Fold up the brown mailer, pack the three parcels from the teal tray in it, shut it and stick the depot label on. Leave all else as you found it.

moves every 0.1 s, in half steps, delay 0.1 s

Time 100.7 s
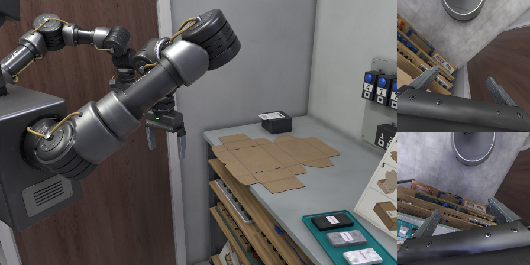C523 R469615495500600500422500562110e503526447 L427615584500600500422500562110e367534576

hold
R500496500 L500496500
R500488500e500488500 L500488500e500488500
R500476500e500474500 L500474500e500474500
R498464498e500464502 L500462500e500462500
R498454498e500456498 L498454498e500456500
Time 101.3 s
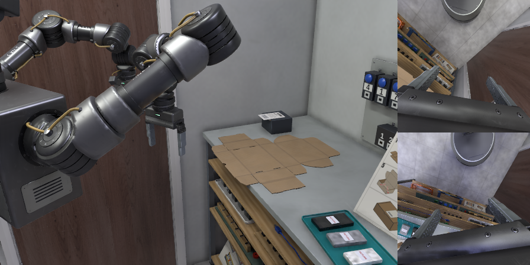C523 R469611495500600500422500562110e503522446 L427610584500600500422500562110e367529576

R500444500e497450496 L498446498e500452498
R500448500e497452496 L500448500e500452498
R500456500e500458500 L500456500e500456500
R500460500e500460502 L500460500e500458500
R500458500e500458500 L500458500e500458500
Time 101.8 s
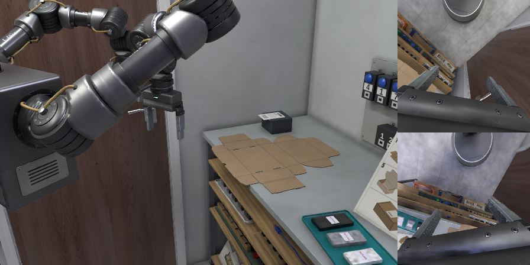C523 R469598495500600500422500562110e502509446 L427597583500600500422500562110e366517576

R500456500e500456500 L500456500e500458500
R500456500e500456500 L500456500e500456500
R500458500e500458500 L500456500e500458500
R500458500e500460500 L500458500e500458500
R500458500e500458500 L500460500e500458500
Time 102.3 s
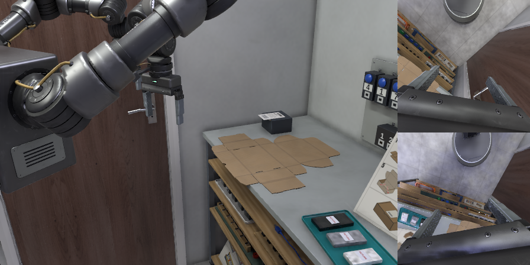C523 R469586495500600500422500562110e502498446 L427585584500600500422500562110e366505576

R500458500e500458500 L500458500e500458500
R498460500e500460502 L500458500e500460500
R498460500e500458502 L500458498e500460500
R500460498e500458500 L500460498e500458500
R500464498e502462502 L498466500e500462502
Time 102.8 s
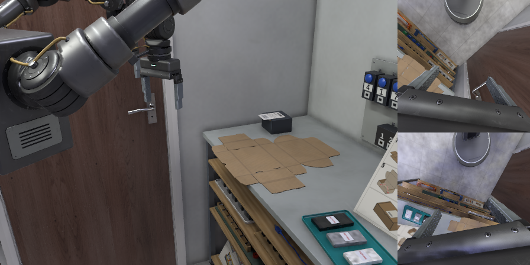C523 R469575495500600500422500562110e502487446 L427574583500600500422500562110e367494576

R500474500e503470506 L500474500e501468504
R500488500e503482506
R500498500
hold
hold
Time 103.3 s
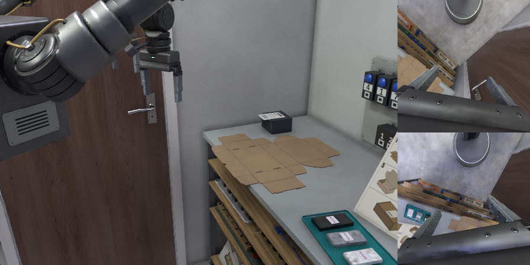C523 R469572495500600500422500562110e503483447 L427571584500600500422500562110e367490576

L498496500
hold
B505500497
B516500491
B529500483
